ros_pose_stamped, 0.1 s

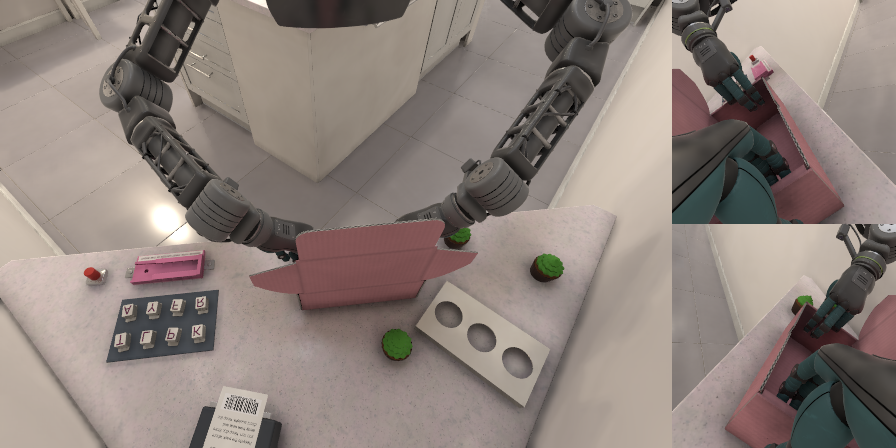R 535 -159 65, 0 0 -100, 2 100 0, 34, tips 15 22 125, 24 71 125, 6 71 125, -10 40 67. L 543 73 62, 0 0 -100, 3 100 0, 34, tips 15 -22 124, 24 -71 125, 6 -71 125, -10 -40 65. Base. Camera 865 -127 666, -55 8 -83, 14 99 0
right_pose: {position: {x: 0.5349, y: -0.1595, z: 0.0654}, orientation: {x: 0.012, y: 1.000, z: -0.002, w: 0.001}}
right_gripper: {position: 0.0341}
right_thumb: {thumb_x: 0.0151, thumb_y: 0.0219, thumb_z: 0.1246}
right_index: {index_x: 0.0238, index_y: 0.0709, index_z: 0.1249}
right_middle: {middle_x: 0.0060, middle_y: 0.0711, middle_z: 0.1250}
right_ring: {ring_x: -0.0100, ring_y: 0.0402, ring_z: 0.0666}
left_pose: {position: {x: 0.5428, y: 0.0725, z: 0.0621}, orientation: {x: -0.013, y: -1.000, z: 0.001, w: 0.002}}
left_gripper: {position: 0.0338}
left_thumb: {thumb_x: 0.0152, thumb_y: -0.0223, thumb_z: 0.1241}
left_index: {index_x: 0.0235, index_y: -0.0709, index_z: 0.1252}
left_middle: {middle_x: 0.0060, middle_y: -0.0714, middle_z: 0.1249}
left_ring: {ring_x: -0.0100, ring_y: -0.0404, ring_z: 0.0649}
base: {forward: 0.0000, left: 0.0000, turn_left: 0.000}

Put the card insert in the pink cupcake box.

right_pose: {position: {x: 0.5348, y: -0.1595, z: 0.0657}, orientation: {x: 0.012, y: 1.000, z: -0.002, w: 0.001}}
right_gripper: {position: 0.0243}
right_thumb: {thumb_x: 0.0151, thumb_y: 0.0279, thumb_z: 0.1246}
right_index: {index_x: 0.0238, index_y: 0.0670, index_z: 0.1259}
right_middle: {middle_x: 0.0060, middle_y: 0.0671, middle_z: 0.1260}
right_ring: {ring_x: -0.0092, ring_y: 0.0401, ring_z: 0.0662}
left_pose: {position: {x: 0.5422, y: 0.0733, z: 0.0609}, orientation: {x: -0.013, y: -1.000, z: 0.000, w: 0.004}}
left_gripper: {position: 0.0260}
left_thumb: {thumb_x: 0.0152, thumb_y: -0.0264, thumb_z: 0.1241}
left_index: {index_x: 0.0235, index_y: -0.0670, index_z: 0.1252}
left_middle: {middle_x: 0.0060, middle_y: -0.0674, middle_z: 0.1249}
left_ring: {ring_x: -0.0098, ring_y: -0.0404, ring_z: 0.0665}
